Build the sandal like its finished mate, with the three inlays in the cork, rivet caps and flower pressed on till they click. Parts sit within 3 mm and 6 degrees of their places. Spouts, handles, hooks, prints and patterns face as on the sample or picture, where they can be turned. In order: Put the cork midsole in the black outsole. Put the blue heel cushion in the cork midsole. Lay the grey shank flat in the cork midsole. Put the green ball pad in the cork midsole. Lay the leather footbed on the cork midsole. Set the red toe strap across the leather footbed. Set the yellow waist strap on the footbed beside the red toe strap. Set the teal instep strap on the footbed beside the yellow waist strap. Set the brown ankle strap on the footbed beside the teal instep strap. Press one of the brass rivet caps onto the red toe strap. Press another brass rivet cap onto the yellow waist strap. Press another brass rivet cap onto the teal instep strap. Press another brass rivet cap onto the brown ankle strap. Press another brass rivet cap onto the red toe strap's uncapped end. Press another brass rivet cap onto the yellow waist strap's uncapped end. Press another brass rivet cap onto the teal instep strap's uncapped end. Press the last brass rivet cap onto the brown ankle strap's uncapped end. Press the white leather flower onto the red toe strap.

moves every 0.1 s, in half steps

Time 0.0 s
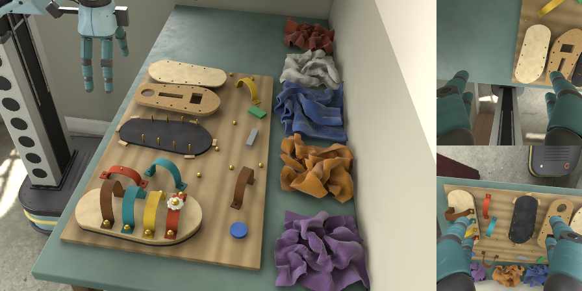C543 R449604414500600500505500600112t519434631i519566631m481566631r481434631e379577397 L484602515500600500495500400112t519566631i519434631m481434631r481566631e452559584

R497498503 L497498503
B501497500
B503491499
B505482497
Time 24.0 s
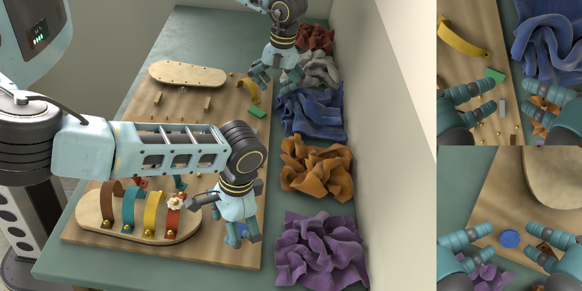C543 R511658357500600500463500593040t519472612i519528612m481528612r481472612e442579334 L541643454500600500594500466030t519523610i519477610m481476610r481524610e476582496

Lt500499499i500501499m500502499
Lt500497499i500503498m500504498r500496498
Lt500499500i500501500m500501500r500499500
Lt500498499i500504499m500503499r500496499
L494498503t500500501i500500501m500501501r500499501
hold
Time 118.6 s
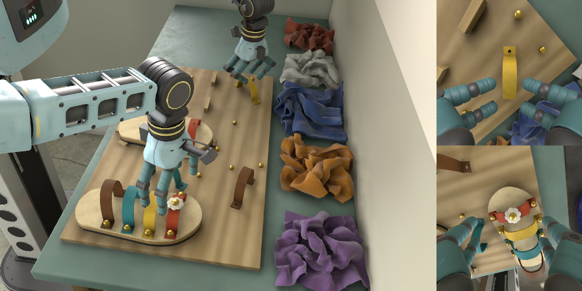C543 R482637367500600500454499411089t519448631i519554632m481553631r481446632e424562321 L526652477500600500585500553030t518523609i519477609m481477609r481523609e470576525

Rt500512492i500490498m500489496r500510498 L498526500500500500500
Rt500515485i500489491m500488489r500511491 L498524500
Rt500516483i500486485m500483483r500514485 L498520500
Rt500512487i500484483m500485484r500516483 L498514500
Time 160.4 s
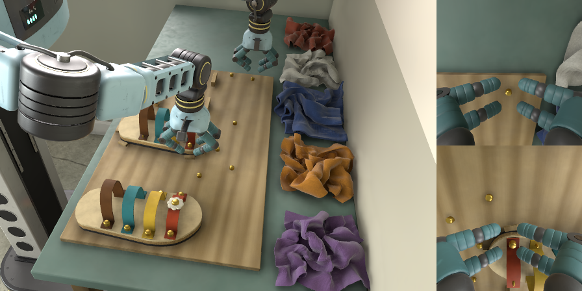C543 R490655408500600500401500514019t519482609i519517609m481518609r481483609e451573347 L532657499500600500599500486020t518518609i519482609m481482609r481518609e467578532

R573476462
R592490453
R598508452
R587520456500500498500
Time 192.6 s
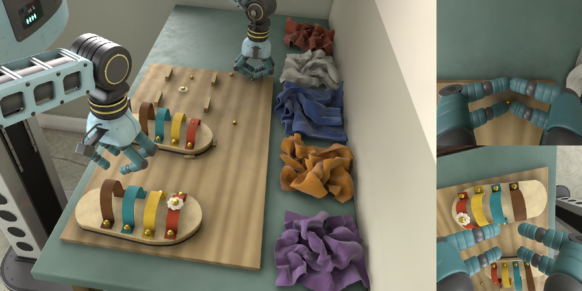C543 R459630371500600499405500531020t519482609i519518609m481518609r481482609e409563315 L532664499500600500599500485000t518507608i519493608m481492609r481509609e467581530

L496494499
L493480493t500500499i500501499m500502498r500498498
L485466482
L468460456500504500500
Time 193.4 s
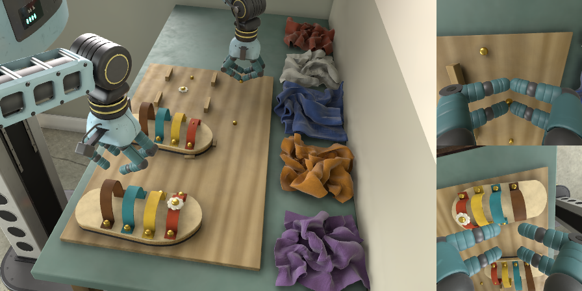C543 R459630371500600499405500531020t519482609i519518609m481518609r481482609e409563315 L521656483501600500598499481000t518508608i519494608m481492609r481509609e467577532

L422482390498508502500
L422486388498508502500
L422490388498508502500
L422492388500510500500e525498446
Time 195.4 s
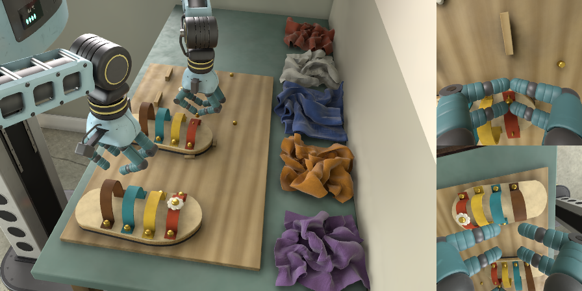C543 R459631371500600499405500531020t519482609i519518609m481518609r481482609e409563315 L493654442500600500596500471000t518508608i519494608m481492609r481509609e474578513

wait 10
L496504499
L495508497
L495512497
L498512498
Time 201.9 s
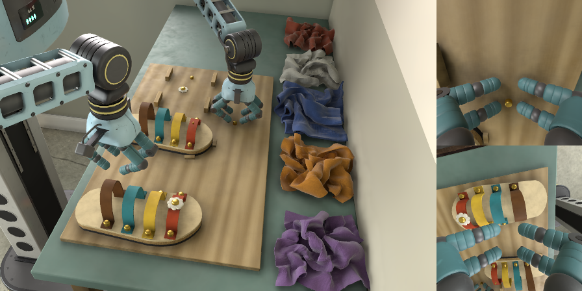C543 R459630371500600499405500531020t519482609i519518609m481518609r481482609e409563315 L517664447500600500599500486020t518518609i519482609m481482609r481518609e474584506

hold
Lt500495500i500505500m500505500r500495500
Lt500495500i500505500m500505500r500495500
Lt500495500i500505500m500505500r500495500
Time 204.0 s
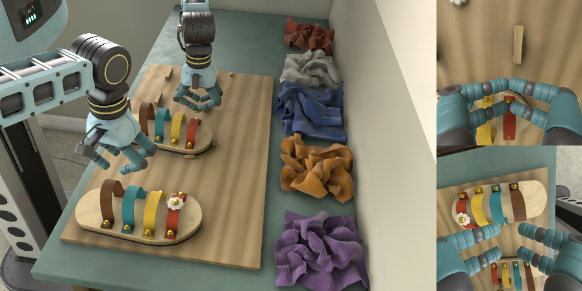C543 R459630371500600499405500531020t519482609i519518609m481518609r481482609e409563315 L491653445501600500599499486000t518506609i519493608m481491609r481509609e473577517

L427506498
L451504499
hold
Lt500499499
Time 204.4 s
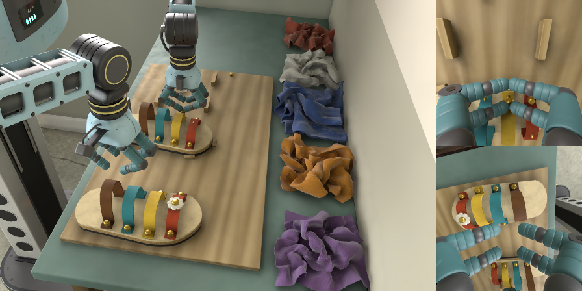C543 R459630371500600499405500531020t519482609i519518609m481518609r481482609e409563315 L483654445501600500599499486000t518506609i519493608m481491609r481509609e473577518

hold
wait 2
L498504498
L495510495i500501499
L495514495
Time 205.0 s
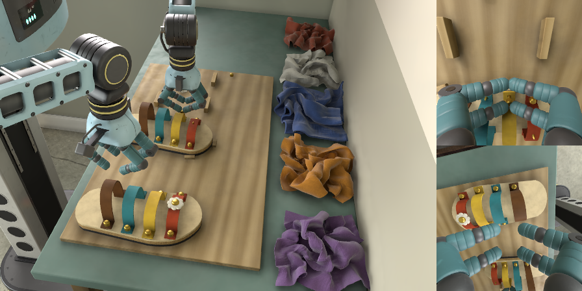C543 R459630371500600499405500531020t519482609i519518609m481518609r481482609e409563315 L483654444500600500599500486000t518506609i519493608m481491609r481509609e473578517

L498514498
L498512500
L498512500
L498514500
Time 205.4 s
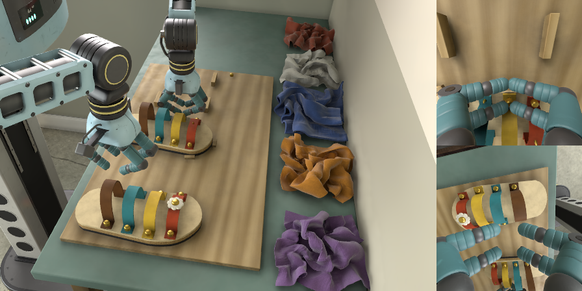C543 R459631371500600499405500531020t519482609i519518609m481518609r481482609e409563315 L483657444500600500599500486000t518506609i519493608m481492609r481509609e473579516

L498518502
L498522502
L498526502
L498530502
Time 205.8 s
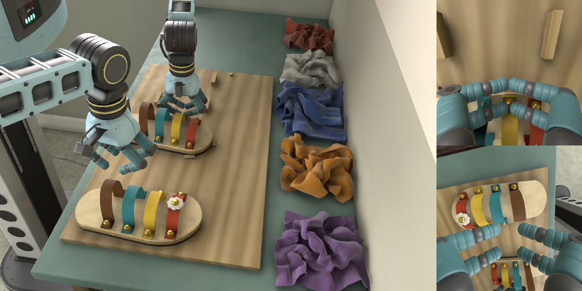C543 R459630371500600499405500531020t519482609i519518609m481518609r481482609e410563315 L483658444500600499599499486000t518506609i519493608m481492607r481509607e473580516

L498532502
L498532502
L498530502i500502499
L498530502r500496502
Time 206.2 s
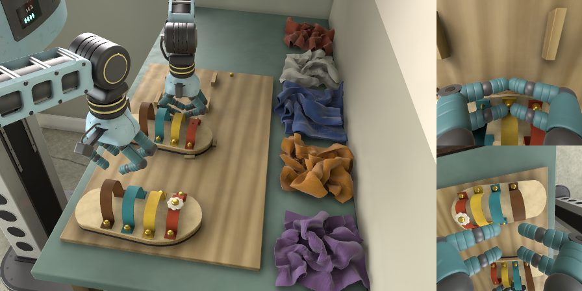C543 R459630371500600499405500531020t519482609i519518609m481518609r481482609e410563315 L483659444501600498599499486000t518506609i519493608m481491605r481509605e473581516

L498528502
L498516502
L498504502
L498492502
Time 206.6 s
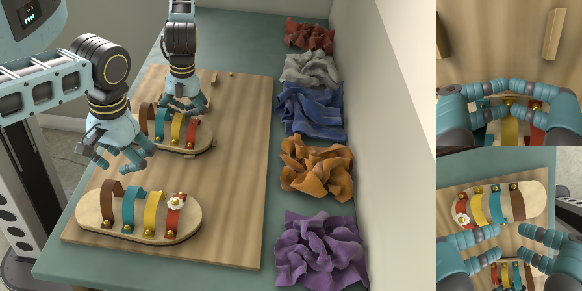C543 R459631371500600499405500531020t519482609i519518609m481518609r481482609e410563315 L483659444500600498599500486000t518506609i519493608m481491606r481509606e473581517

L498486502
L496486503
hold
L496494503
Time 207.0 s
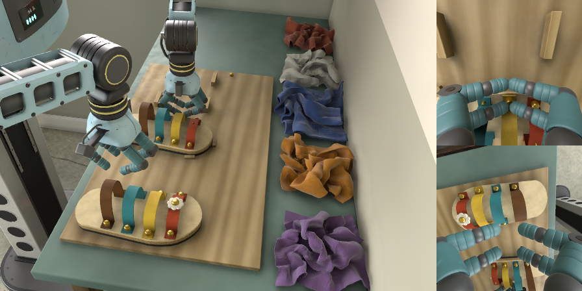C543 R459631371500600499405500531020t519482609i519518609m481518609r481482609e409563315 L483657444500600500599500486000t518506609i519493608m481492609r481509610e473580516

hold
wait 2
Lt500501499i500500499m500502498r500498498
L500500502t500506500i500495500m500497499r500502499
Lt500511501i500490501m500492500r500508500
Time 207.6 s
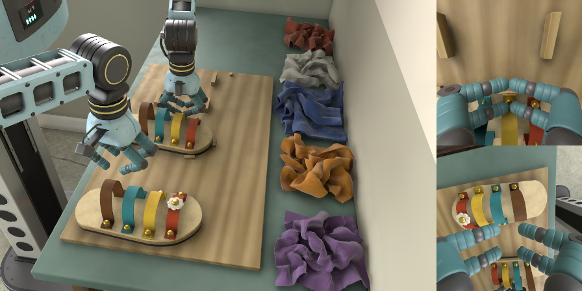C543 R459630371500600499405500531020t519482609i519518609m481518609r481482609e409563315 L483657444500600501599500486000t518508608i519492608m481492609r481509609e473579516

L501496504t500511501i500490501m500490500r500509500
L506488517
L517482538t500502500m500496500
L536482572
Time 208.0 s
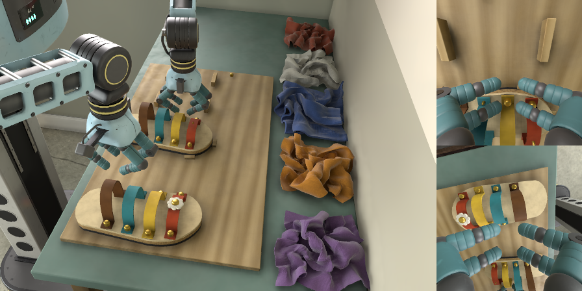C543 R459631371500600499405500531020t519482609i519518609m481518609r481482609e409563315 L484656446500600500599500486020t518518609i519482609m481482609r481517609e473579518

L554484600
L565490620e465478584
L568492628e459478584
L571498632e458486574
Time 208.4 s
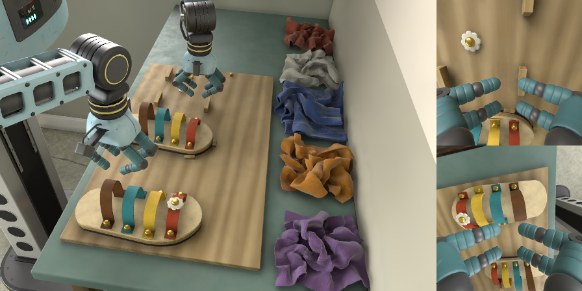C543 R459630371500600499405500531020t519482609i519518609m481518609r481482609e409563315 L494654463500600500599500486020t518518609i519482609m481482609r481518609e467575531

L571502632e458492564
L573508631e461496554
L571512632e468496543
L566514626e474498532
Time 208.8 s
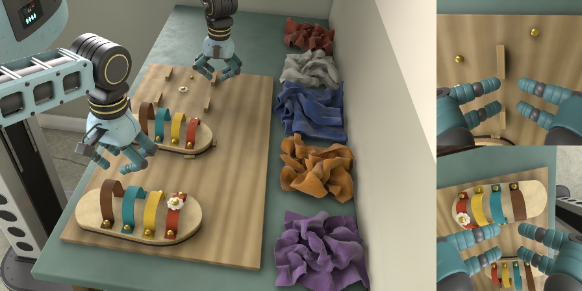C543 R459630371500600499405500531020t519482609i519518609m481518609r481482609e409563315 L505655484500600500599500486020t518518609i519482609m481482609r481518609e461574541

L560514615
L552512596
L539510575
L523506547
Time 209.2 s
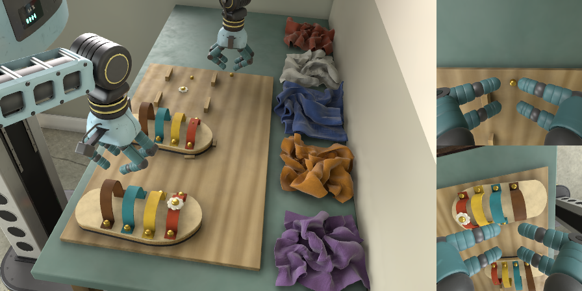C543 R459630371500600499405500531020t519482609i519518609m481518609r481482609e409563315 L515657501500600500599500485020t518518609i519482609m481482609r481518609e458574545

hold
hold
L500500502
hold
hold
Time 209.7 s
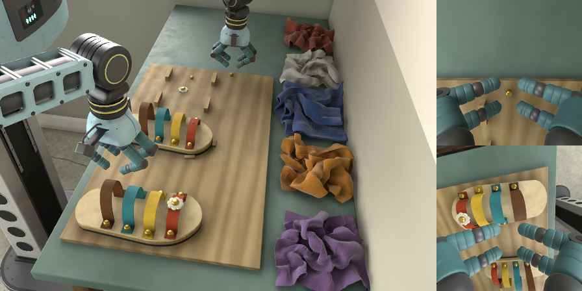C543 R459630371500600499405500531020t519482609i519518609m481518609r481482609e409563315 L516657504500600500599500486020t518518609i519482609m481482609r481518609e457575545

hold
hold
hold
L498498498
hold
hold
L498498498
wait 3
L496510501
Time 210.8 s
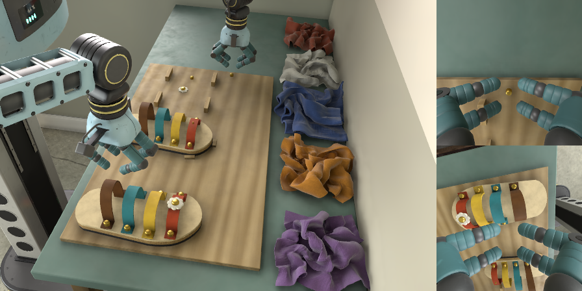C543 R459630371500600499405500531020t519482609i519518609m481518609r481482609e409563315 L516657504500600500599500486020t518518609i519482609m481482609r481518609e458575545

L496520501
L496526501
L498528500
L498526500
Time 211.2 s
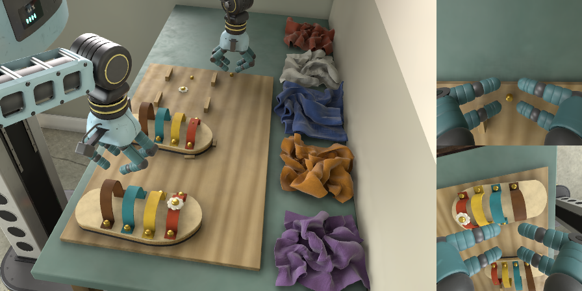C543 R459630371500600499405500531020t519482609i519518609m481518609r481482609e409563315 L516662504500600500599500486020t518518609i519482609m481482609r481518609e458576544

L498520500
L498512500
hold
hold
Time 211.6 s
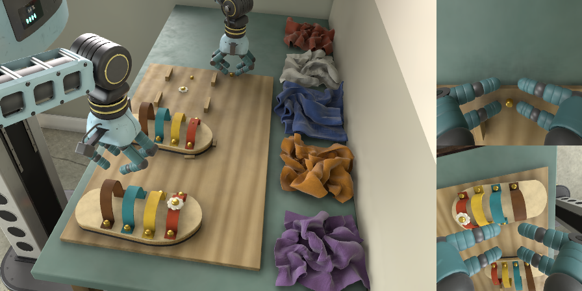C543 R459630371500600499405500531020t519482609i519518609m481518609r481482609e409563315 L516664504500600500599500486020t518518609i519482609m481482609r481518609e458577544

L498500500498498500500
hold
hold
hold
Lt500495500i500505500m500505500r500495500
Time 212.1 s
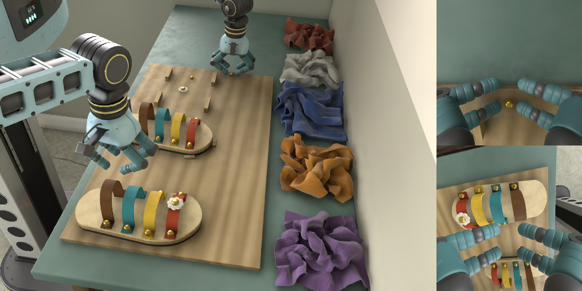C543 R459630371500600499405500531020t519482609i519518609m481518609r481482609e409563315 L516664504500600499599500486020t518518609i519482609m481482609r481518609e458577544

hold
Lt500495500i500505500m500505500r500495500
Lt500495500i500505500m500505500r500495500
Lt500495500i500505500m500505500r500495500
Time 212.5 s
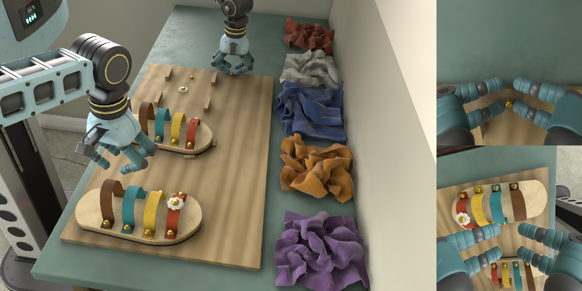C543 R459630371500600499405500531020t519482609i519518609m481518609r481482609e409563315 L516664504500600499599500486008t518512609i519487609m481488609r481512609e458577544

Lt500495500i500505500m500505500r500495500
Lt500495500i500505500m500505500r500495500
Lt500496500i500505500m500500499r500500499
Lt500500499i500501499m500502498r500498498
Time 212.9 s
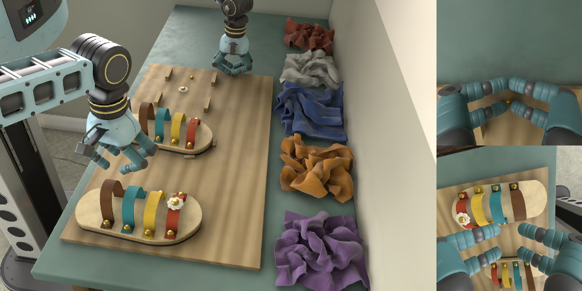C543 R459630371500600499405500531020t519482609i519518609m481518609r481482609e409563315 L516664504500600499599500486000t518506610i519493610m481490610r481510610e458577544

L498500500t500500498i500501498m500503497r500497497
L498498500
L498496498t500499499i500502498m500504498r500496498
L495486495i500501499m500503499r500497499
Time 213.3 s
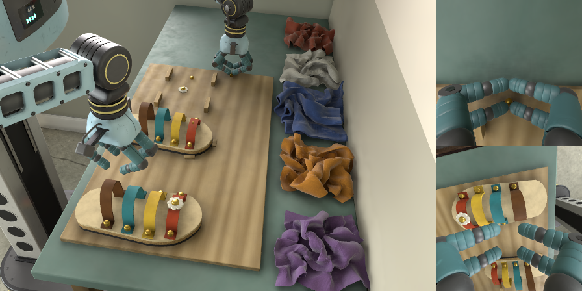C543 R459630371500600499405500531020t519482609i519518609m481518609r481482609e409563315 L516664504500600499599500486000t518506608i519493608m481491609r481508609e458577544

L490472487r500498499
L473462467
L453462438
L433466412500498500500
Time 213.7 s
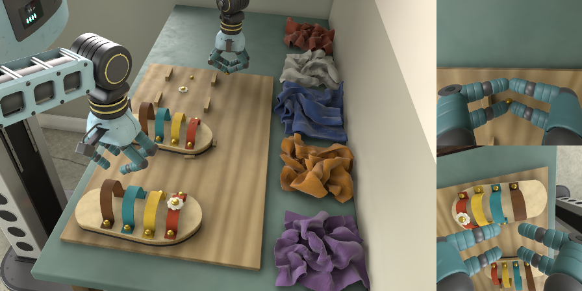C543 R459630371500600499405500531020t519482609i519518609m481518609r481482609e409563315 L511658497500600500599500486000t518506608i519493608m481491609r481508609e458576545

L421472398e512490488
L418476392500498500500e519492479
L416480388500498500500e526496470
L414484389e533500459
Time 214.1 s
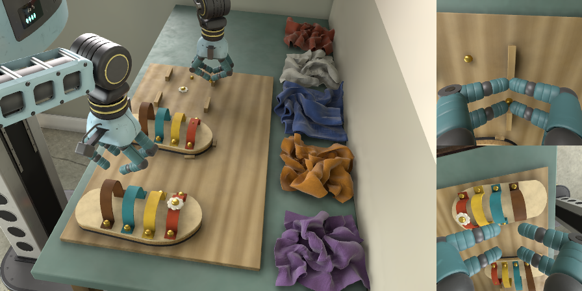C543 R459630371500600499405500531020t519482609i519518609m481518609r481482609e410563315 L499655480501600500599499488000t518506608i519493608m481491609r481508609e460574542

L414488387500496502500
L414492389
L414494387
L416498392498498500500
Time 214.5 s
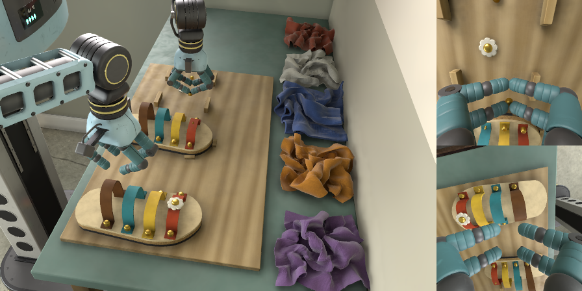C543 R459630371500600499405500531020t519482609i519518609m481518609r481482609e410563315 L485653461500600501599500489000t518506608i519493608m481491609r481508609e466575533

L422500400498498500500
L431500413
L444500429498498500500
L461500451
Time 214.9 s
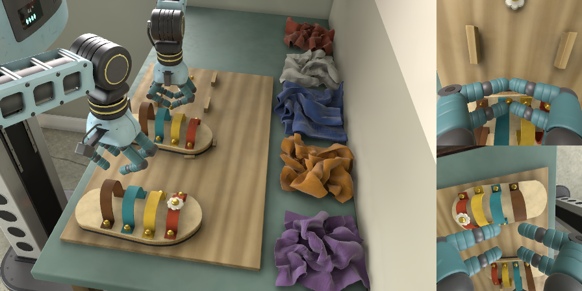C543 R459631371500600499405500531020t519482609i519518609m481518609r481482609e410563315 L475654447501600501600499491000t518506608i519493608m481491609r481508609e471578522

hold
hold
L496500499
hold
hold
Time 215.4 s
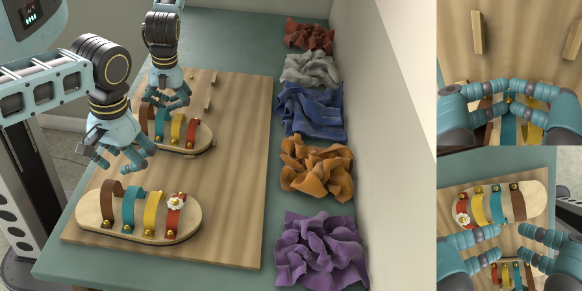C543 R459631371500600499405500531020t519482609i519518609m481518609r481482609e409563315 L473654445500600500600500491000t518506608i519493608m481491609r481508609e472579519

hold
hold
hold
L499500504
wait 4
L500504498
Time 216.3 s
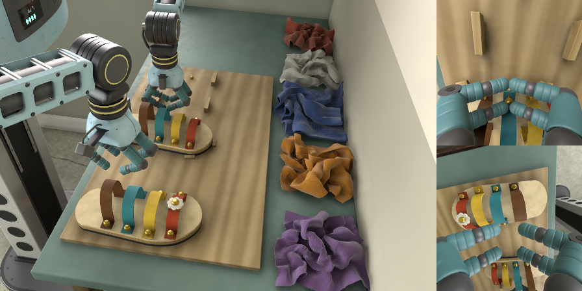C543 R459631371500600499405500531020t519482609i519518609m481518609r481482609e409563315 L473654445500600500600500491000t518506608i519493608m481491609r481508609e472579519

L499508496e503500492
L497510496e503502490
L498510498e503498492
L498512500e501500496
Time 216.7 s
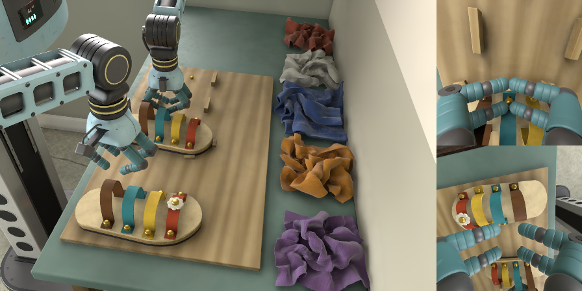C543 R459631371500600499405500531020t519482609i519518609m481518609r481482609e409563315 L473655445500600500600500491000t518506608i519493608m481491609r481508609e473579518

L498512500e500506498
L498516502e499508496
L498518502
L498520502
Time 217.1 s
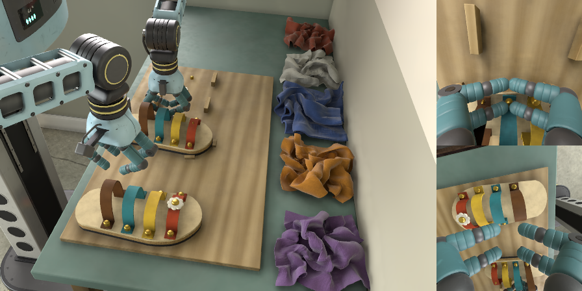C543 R459630371500600499405500531020t519482609i519518609m481518609r481482609e409563315 L473657444500600500600500491000t518506608i519493608m481491609r481508609e473580518

L498524502m500502499
L498528502
L500530502
L500528502
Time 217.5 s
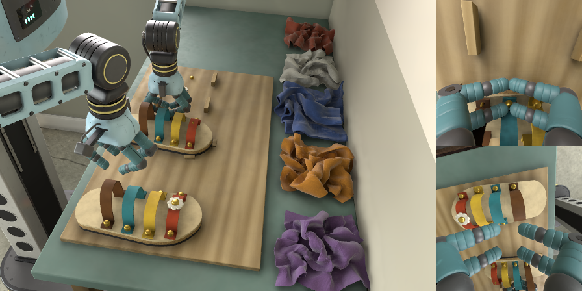C543 R459630371500600499405500531020t519482609i519518609m481518609r481482609e410563315 L473659444501600498600499491000t518506608i519493608m481491605r481509606e472581518

L498528502
L498528502
L498526502
L498514502
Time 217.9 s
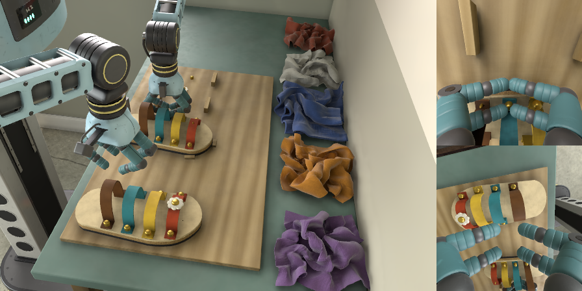C543 R459630371500600499405500531020t519482609i519518609m481518609r481482609e410563315 L473659444501600497600499491000t518506608i519493608m481491604r481509604e472581518

L498500502
L498490502
L498484502
L498486502
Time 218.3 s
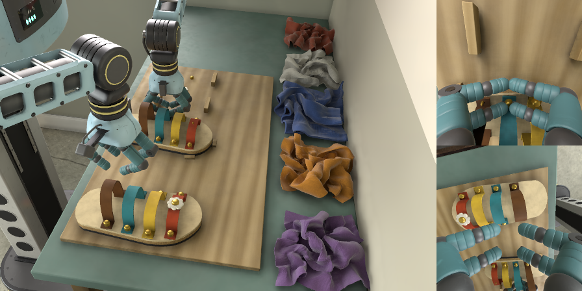C543 R459631371500600499405500531020t519482609i519518609m481518609r481482609e410563315 L473658444500600499600500491000t518506608i519493608m481491608r481508608e472581518

hold
hold
hold
L498496502
hold
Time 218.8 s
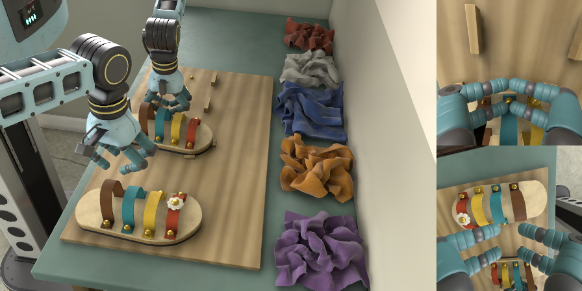C543 R459630371500600499405500531020t519482609i519518609m481518609r481482609e409563315 L473657444500600500600500491000t518506608i519493608m481491609r481508609e473580518

L498498502t500501500i500500499m500501499
L498500502t500505500i500496500m500497499r500503499
Lt500510501i500491501m500491501r500509501
L498500502t500510501i500490501m500490501r500510501
